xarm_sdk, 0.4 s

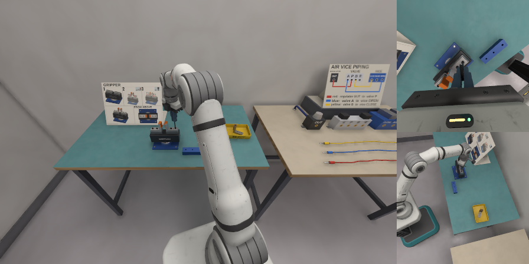R 673 69 187, 0 0 -100, -84 -54 0, 4. Base. Head -17 41. Camera 4 126 669, 72 -21 -66, -29 -96 0
arm.set_servo_cartesian([672.9, 68.8, 186.8, 179.9, 0.2, -57.3])
arm.set_gripper_position(33)
base.move(0.0, 0.0, 0.0)
head.move(-16.6, 41.4)

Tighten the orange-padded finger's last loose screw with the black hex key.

arm.set_servo_cartesian([673.2, 68.9, 180.7, 180.0, -0.2, -35.5])
arm.set_gripper_position(2)
base.move(0.1, 0.0, 0.0)
head.move(-16.6, 41.3)
